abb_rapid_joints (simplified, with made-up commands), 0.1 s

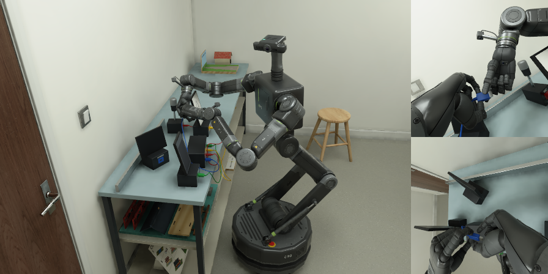R joints 59 48 -37 104 90 -80 104, 490 -135 249, -12 93 -33, 61 -19 -77, 12, tips 15 28 125, 15 66 126, 6 44 74, -10 40 66, -21 39 60. L joints 55 16 -52 109 27 -48 37, 506 -119 241, 36 -57 -74, -60 46 -66, 6, tips 17 -32 107, 21 -60 109, 6 -45 62, -10 -44 55, -22 -42 51. Torso joints 276. Base. Camera 782 1662 1078, -19 -86 -47, -97 24 -5
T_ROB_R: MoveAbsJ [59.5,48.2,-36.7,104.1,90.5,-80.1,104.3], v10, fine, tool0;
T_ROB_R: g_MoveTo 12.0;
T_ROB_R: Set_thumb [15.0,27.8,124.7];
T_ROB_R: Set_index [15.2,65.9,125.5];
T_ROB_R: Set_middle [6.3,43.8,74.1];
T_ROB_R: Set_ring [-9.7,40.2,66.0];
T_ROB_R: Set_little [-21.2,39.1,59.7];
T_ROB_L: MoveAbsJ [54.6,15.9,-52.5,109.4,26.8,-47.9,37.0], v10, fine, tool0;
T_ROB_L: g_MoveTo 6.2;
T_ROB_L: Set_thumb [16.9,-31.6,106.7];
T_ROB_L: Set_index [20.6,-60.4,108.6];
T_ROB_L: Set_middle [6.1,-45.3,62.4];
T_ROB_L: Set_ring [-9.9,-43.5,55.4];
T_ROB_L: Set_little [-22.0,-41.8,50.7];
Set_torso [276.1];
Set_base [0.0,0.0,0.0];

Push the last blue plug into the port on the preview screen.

T_ROB_R: MoveAbsJ [59.4,47.8,-37.0,104.4,90.0,-79.9,104.9], v40, fine, tool0;
T_ROB_R: g_MoveTo 12.2;
T_ROB_R: Set_thumb [15.1,27.7,124.8];
T_ROB_R: Set_index [15.1,66.4,125.6];
T_ROB_R: Set_middle [6.3,43.7,74.2];
T_ROB_R: Set_ring [-9.8,40.0,65.2];
T_ROB_L: MoveAbsJ [54.6,15.8,-52.5,109.5,26.7,-48.0,37.0], v10, fine, tool0;
T_ROB_L: g_MoveTo 0.0;
T_ROB_L: Set_thumb [17.7,-42.1,100.8];
T_ROB_L: Set_index [20.3,-46.6,100.8];
T_ROB_L: Set_middle [6.1,-45.0,62.7];
T_ROB_L: Set_ring [-10.0,-43.0,55.5];
T_ROB_L: Set_little [-21.5,-41.4,51.1];
Set_base [0.1,0.1,0.0];
